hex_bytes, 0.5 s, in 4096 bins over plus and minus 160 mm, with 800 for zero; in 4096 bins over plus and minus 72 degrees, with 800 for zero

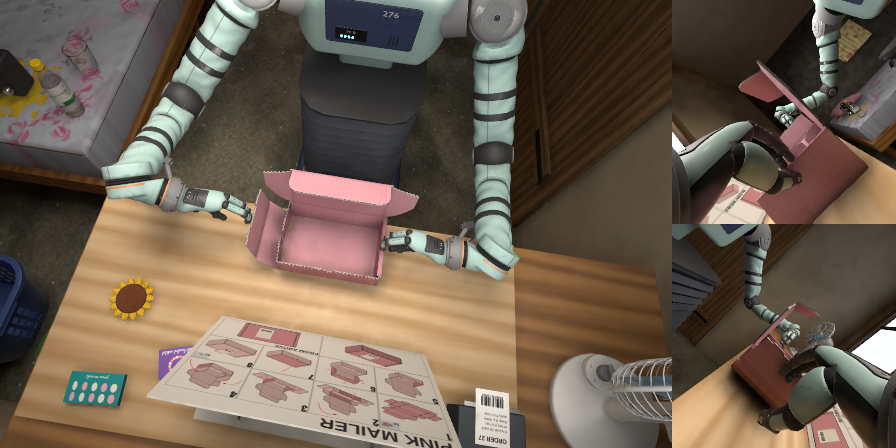R -170 749 329, 41 91 -7, 90 -42 -14, 48, tips 13 9 104, 18 69 105, 3 69 105. L 149 774 279, -68 73 9, 72 68 -12, 12, tips 13 -27 105, 18 -52 105, 4 -52 105. Base. Camera 1600, 4 92 39, 100 -5 0

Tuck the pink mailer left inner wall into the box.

7FE9F88F074580580367B800800800800800800800800800800800800800800800FFF800800800800800800800800800800800800
